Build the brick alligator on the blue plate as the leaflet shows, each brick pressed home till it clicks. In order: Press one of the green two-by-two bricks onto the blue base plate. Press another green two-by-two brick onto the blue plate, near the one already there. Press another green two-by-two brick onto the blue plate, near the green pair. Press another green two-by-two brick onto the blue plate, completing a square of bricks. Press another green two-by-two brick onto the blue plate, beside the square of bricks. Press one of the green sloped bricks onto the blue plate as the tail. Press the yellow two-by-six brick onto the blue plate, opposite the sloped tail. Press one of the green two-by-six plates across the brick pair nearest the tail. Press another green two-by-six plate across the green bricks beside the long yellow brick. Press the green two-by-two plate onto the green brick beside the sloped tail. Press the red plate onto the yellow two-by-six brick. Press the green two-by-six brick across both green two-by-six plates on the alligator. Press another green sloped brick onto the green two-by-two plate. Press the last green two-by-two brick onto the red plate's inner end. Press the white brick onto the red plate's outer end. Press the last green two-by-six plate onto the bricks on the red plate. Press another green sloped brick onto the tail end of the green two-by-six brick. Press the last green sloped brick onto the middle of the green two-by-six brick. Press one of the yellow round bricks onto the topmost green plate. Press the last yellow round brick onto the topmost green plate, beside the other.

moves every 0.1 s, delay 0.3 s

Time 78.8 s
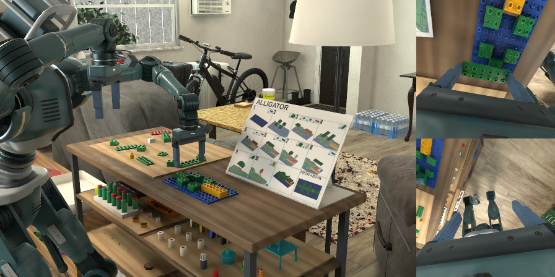C516 R431568560500600499482499402110e400526494 L481633637500600501422500438095e444556699

hold
L500500500
hold
hold
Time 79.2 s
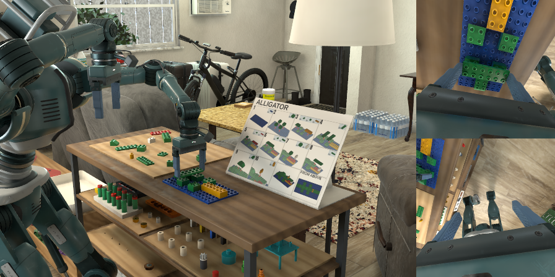C516 R431568560500600499482499402110e400526494 L482637628500600500422500437095e448559692

L501503500
L501506500
L501507501
L500505501
L500503500
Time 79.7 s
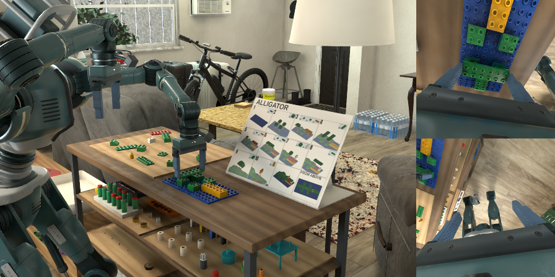C516 R431568560500600499482499402110e400526494 L482637628500600500422500437095e448559692

hold
hold
L500504500
L500507500
L500510500
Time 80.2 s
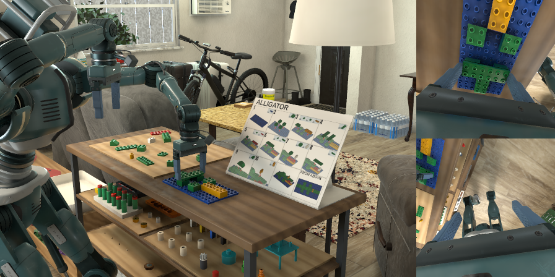C516 R431568560500600499482499402110e400526494 L482639629500600500422500437095e448560691

L500513500
L500515500
L500515500
L500516500
L500515500
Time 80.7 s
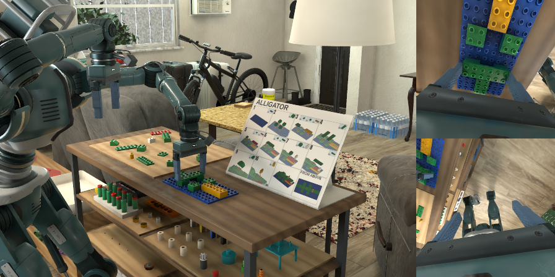C516 R430568560500600499482499402110e400526494 L482640629500600500422500437095e448560691

L500510500
L500506500
L500505500
hold
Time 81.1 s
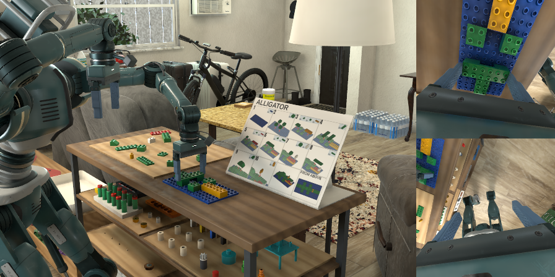C516 R430568560500600499482499402110e400526494 L482640629500600500422500437095e448561691

hold
hold
L500503500500500500505
L500501500500500500510
L500500500500500500509
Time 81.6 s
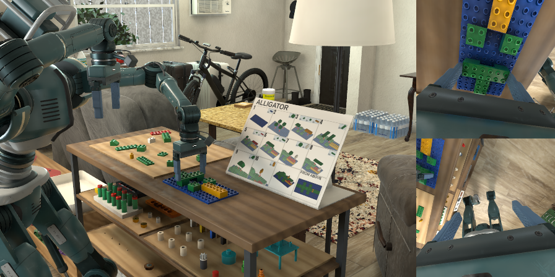C516 R430568560500600499482499402110e400526494 L482640628500600500422500437095e448561691

L500498499
L500493500
L499487502
L492482512500501500500
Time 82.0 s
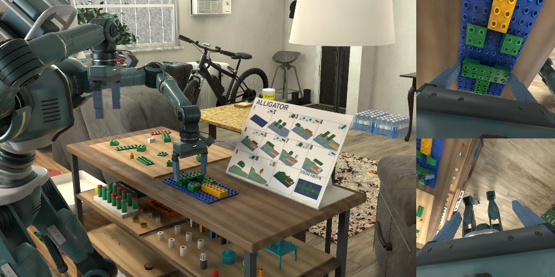C516 R431568560500600499482499402110e400526494 L482640628500600500422500437104e448561691

L482481524500502500506
L475486535500502500500e477489538
L471494542500502501500e473493539
L470499544500502501500
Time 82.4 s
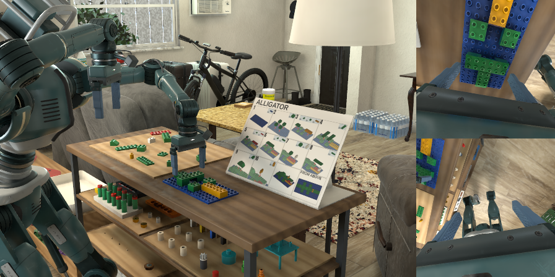C516 R431568560499600499482499402110e400526494 L480634632500600500422500438104e446558694

L470500544500503500500
L468501545501503500500
L469500544501503501500
L469500543500503501500
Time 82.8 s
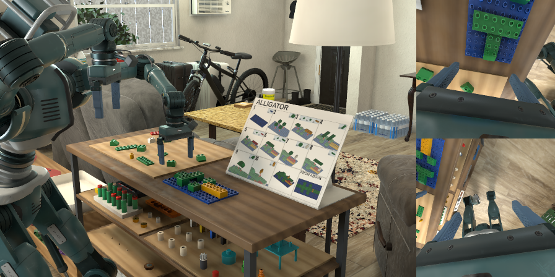C516 R431568560499600499482499402110e400526494 L467632650500600499420500441110e435555711

L469500544
L469500544500502501500
L469500544501503501500
L470500543501503500500
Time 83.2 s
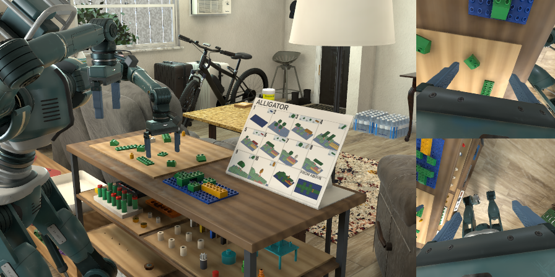C516 R431568560499600499482499402110e400526494 L454631669501600499417500444110e414559728

L470500544500502500500e435517507
L469500545500502501500e435518501
L468500544501503501500e438516495
L469500543501503501500e441511491
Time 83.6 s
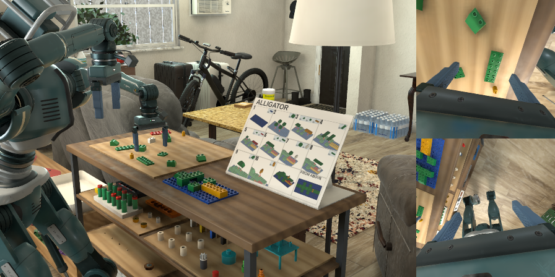C516 R431568560499600499482499402110e400526494 L441631687501600500415500447110e388565736

L469500544500502501500e445507487
L469500545500502500500e450505483
L469501543501503500500e456503482
L471505540501503500500
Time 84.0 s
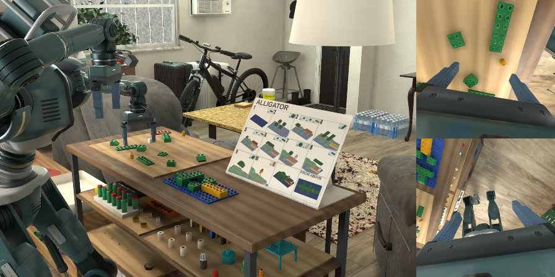C516 R431568560499600499482499402110e400526494 L427631706500600500413500451110e360572735

L475508536
L484510524500501501500
L492511512
L497507505
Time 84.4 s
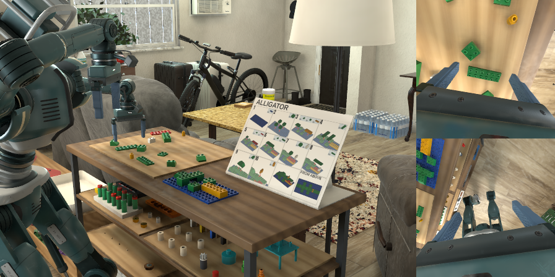C516 R431568560499600499482499402110e400526494 L414633725500600500411500454110e340573727

hold
hold
hold
L500509499e499506499
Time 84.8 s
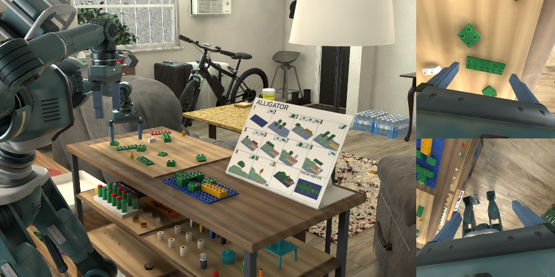C516 R431568560499600499482499402110e400526494 L411636730500600500411500455110e336572725

L500516499
L501518500
L501515500500500499492
L500511500
L500506500
